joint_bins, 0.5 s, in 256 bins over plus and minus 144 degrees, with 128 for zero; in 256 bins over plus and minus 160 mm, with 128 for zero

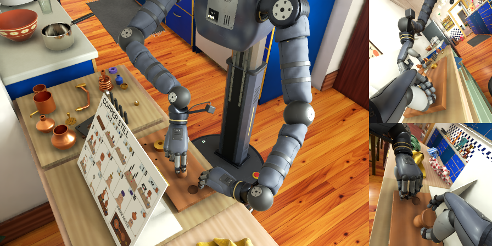R joints 65 1 -95 78 36 -56 55, 507 162 898, 0 0 -100, 80 60 0, 52, tips 15 12 124, 24 79 125, 6 81 125, -10 40 61, -21 39 56. L joints 24 32 -13 54 101 -93 -106, 478 265 842, 1 -50 -87, 0 87 -50, 2, tips 15 -40 122, 21 -56 125, 4 -56 126, -12 -57 122, -27 -59 109. Torso joints 796. Base. Camera 1017 637 1758, -53 -48 -70, -67 74 0

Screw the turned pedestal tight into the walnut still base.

128 128 128 128 128 128 128 108 128 133 128 128 124 128 128 123 128 128 128 131 128 128 129 128 128 128 128 128 128 128 71 129 127 129 128 128 128 128 128 128 128 128 128 128 128 128 128 128 128 128
